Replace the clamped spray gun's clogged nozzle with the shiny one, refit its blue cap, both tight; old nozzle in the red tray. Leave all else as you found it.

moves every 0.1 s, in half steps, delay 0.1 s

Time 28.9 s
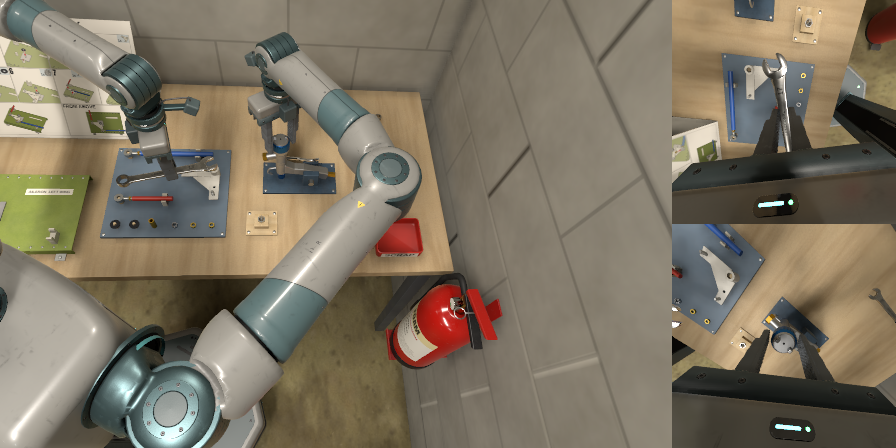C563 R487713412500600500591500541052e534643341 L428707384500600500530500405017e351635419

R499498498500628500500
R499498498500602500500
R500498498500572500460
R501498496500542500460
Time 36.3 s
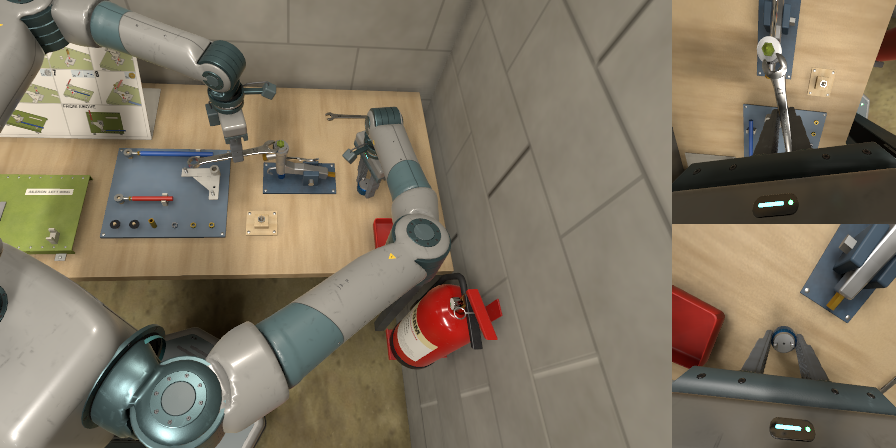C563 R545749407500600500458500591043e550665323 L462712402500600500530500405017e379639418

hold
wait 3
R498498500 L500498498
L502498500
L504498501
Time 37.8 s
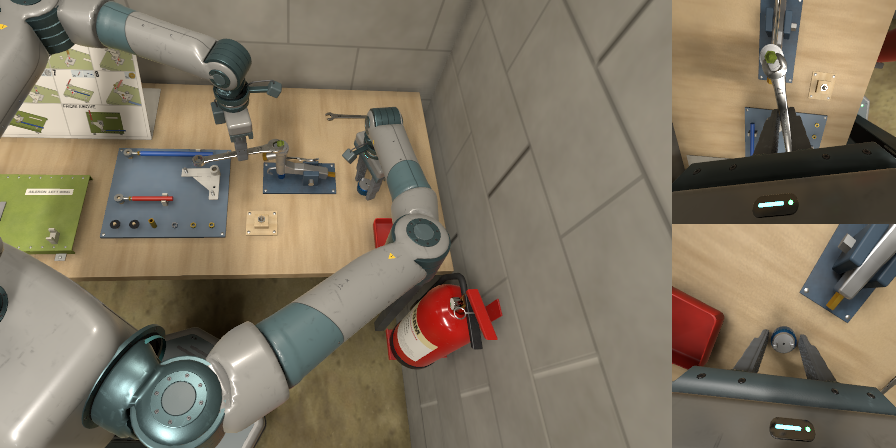C563 R545749407500600500459500591056e550665323 L465712403500600500530500405017e381639418

L509498506
L507496504
L503496503500498500500
hold
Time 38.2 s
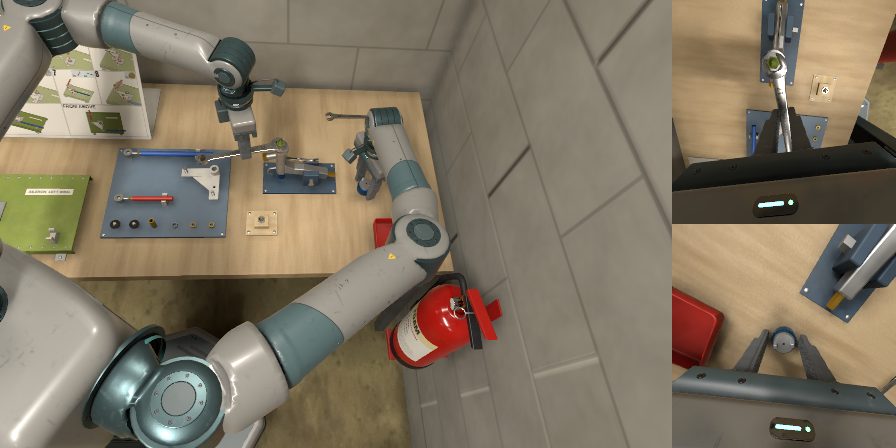C563 R545749407500600500459500591056e550665323 L467712404500600500530500405017e383639417

hold
hold
R499488498 L500498494500492498500
R499476498 L503498488500482498500
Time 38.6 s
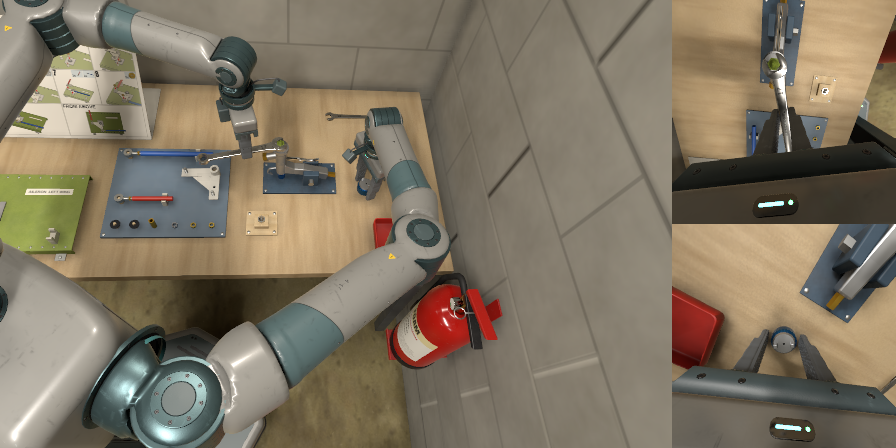C563 R545749407500600500459500591056e550665323 L467712404500600500531500405017e383639417

R499454498500502500500 L507498481500470498500
R498434500500506500500 L511496472500458500500
R499408498500514500500e503450503 L517496465500450500500e527494492
R499388498500522500500 L519496464500448500500e527492492
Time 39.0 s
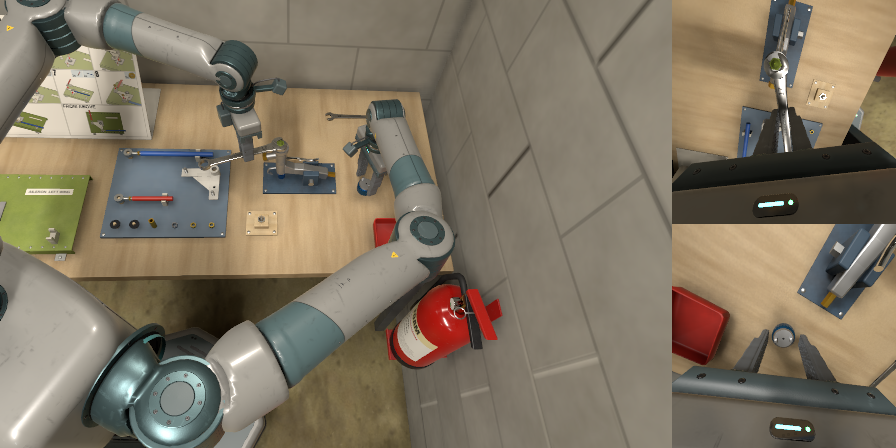C563 R545740407500600500461500592056e551660322 L468712402500600501548501412018e385639417

R499374496500530500500 L521496464498448500500
R499370496500536500500 L523498467498448500500
R499380498500536500500 L524498469498448500500
R499394498500534500500 L525498473498450500500
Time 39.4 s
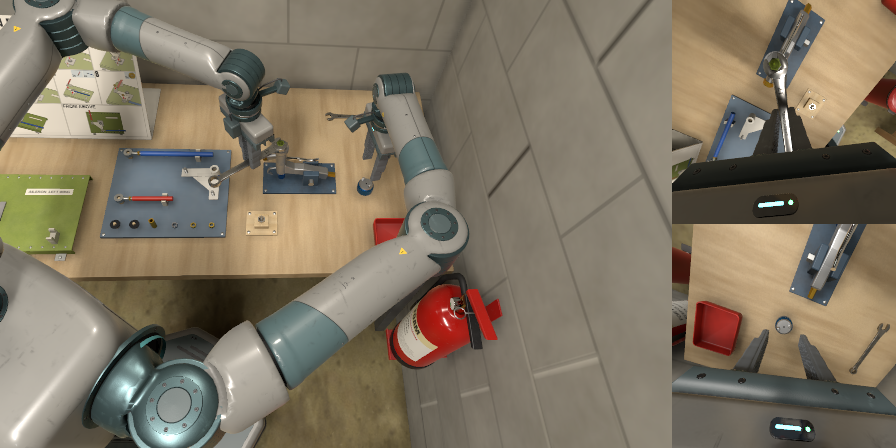C563 R545720407500600500479500598056e553649321 L472712396500600500570500429018e390638416

R499420498500526502500 L522498479500458500500
R498442500500518500500 L516498485500468500500
R498468500 L509498490500480498500
R496482499500504500500
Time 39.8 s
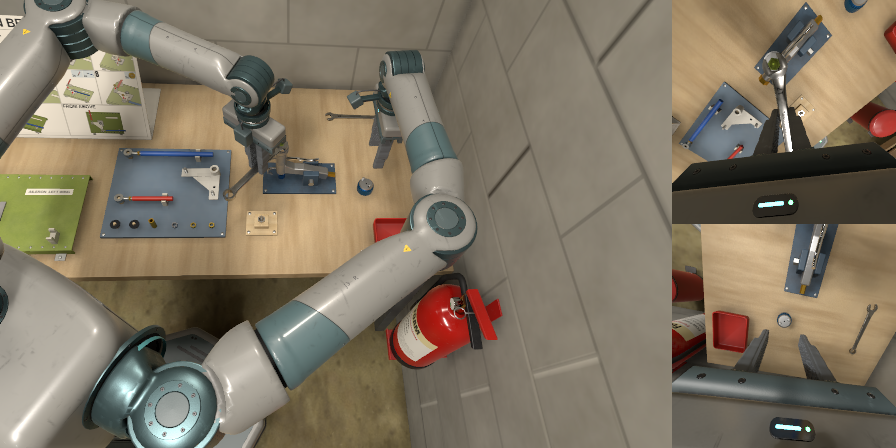C563 R545709407500600500491500600056e552644321 L476712394500600500583500444017e393637414

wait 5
R496498499
hold
hold
R494494499500504500500 L495498495
R490490500500508500500 L493498488
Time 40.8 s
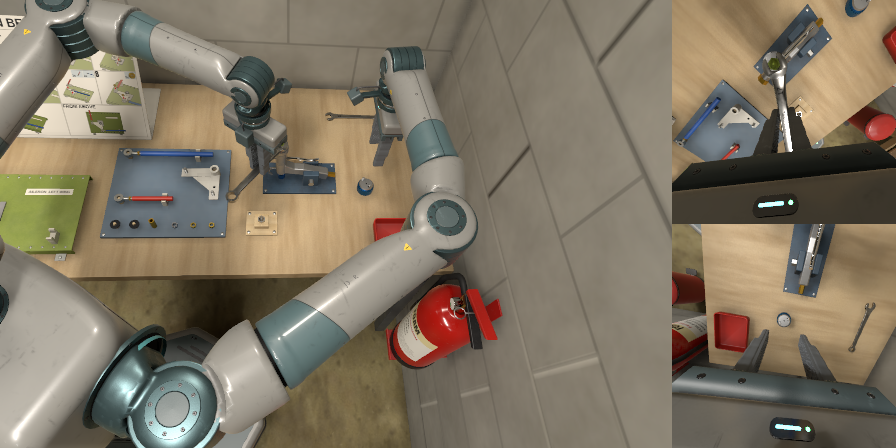C563 R545708407500600500492500600056e552643321 L476712393501600500584500446017e393638414

R481486501500522500500 L487496476
R469484500500540500496 L484496465
R454486503500564500500 L483490454e505488497
R439488503500586500493 L478486449
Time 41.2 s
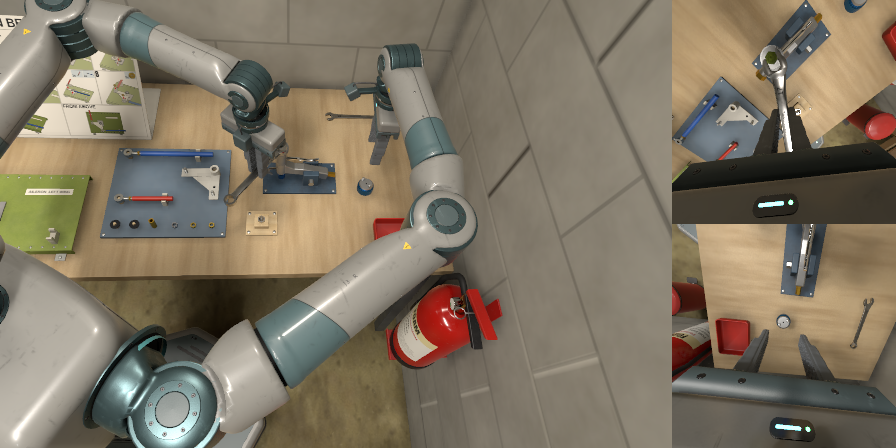C563 R542707407500600500507500600051e552642322 L475712389501600500584500445017e393637414

R429492505500600500500 L471480452
R425494504500610500497 L461476457
R422496505500614500500 L441476471498498501500
R420496507500616500497 L419478484
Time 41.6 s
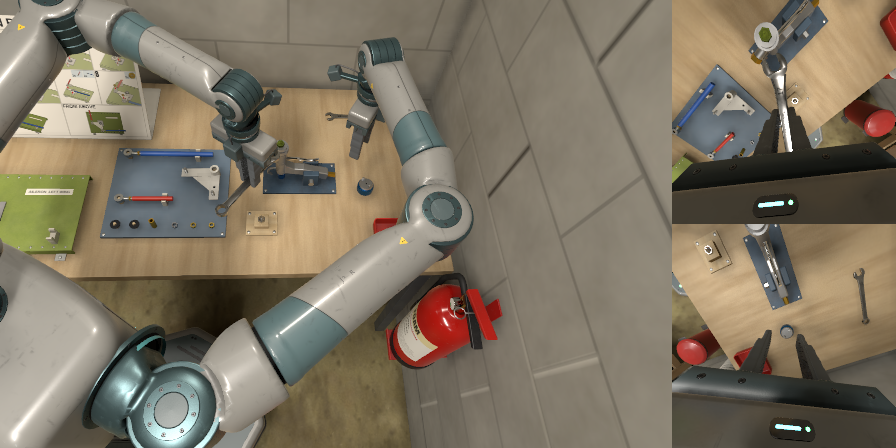C563 R532706408500600500559500581046e549641325 L470709382501600500584500446017e390634415

R418496506500616500500e473494533 L396484497500496500500
R418496506500616500500e471488532 L377490504500496500500
R419496504500618500500 L368496510500494500500e378498519
R420498505500618500495 L365498512e373500514
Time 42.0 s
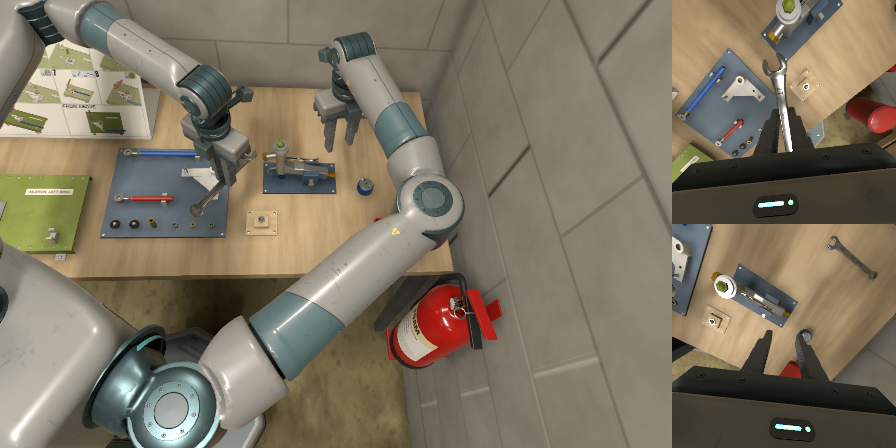C563 R519706409500600500596500528043e546639329 L453707382501600500585499448017e374633418

R420498505500618500500 L376500510500494502500e383502508
R422498505500616502497 L393500508e396504503
R423498503500616502500 L419500504
R425498504500616500497 L444500502500498502500
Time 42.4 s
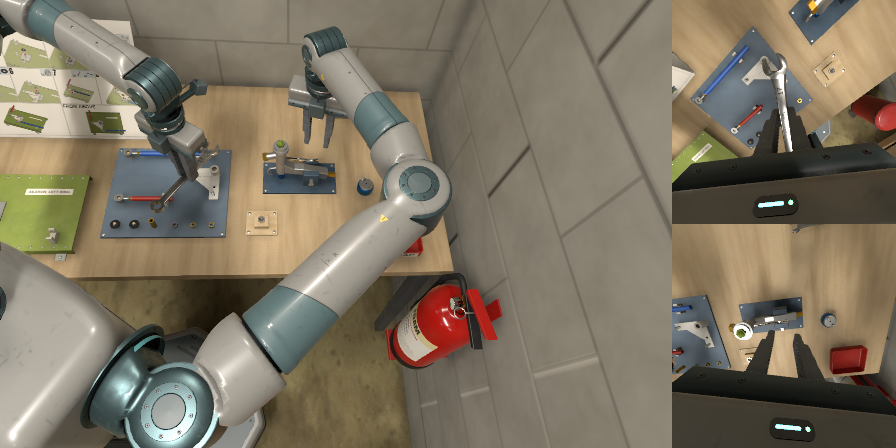C563 R506705411500600500593500463035e541638334 L434707383501600500587499450017e356633419

R423498503500616500500 L469498500
R425500504500614500500 L485498500
R433506504500602500500 L494498499
R446514503500586500500
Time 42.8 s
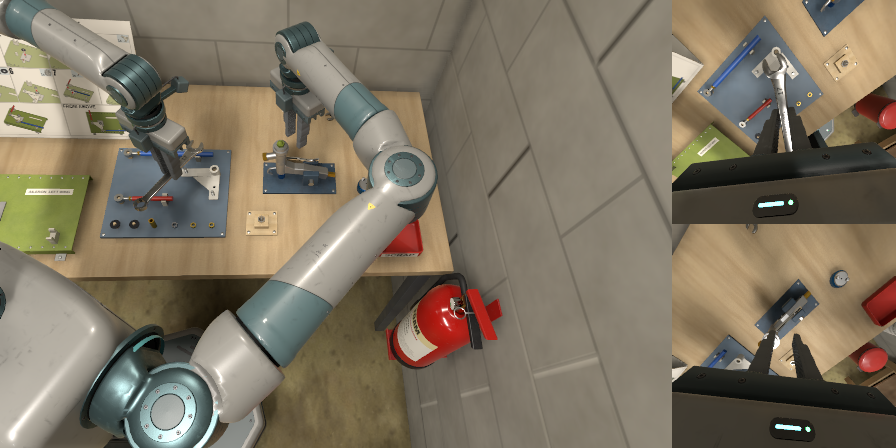C563 R493706412500600500552500415032e536637338 L428707384500600500587500451017e351633419

R461522501500560500500
R476528498500540500500
R486524497
R494518499
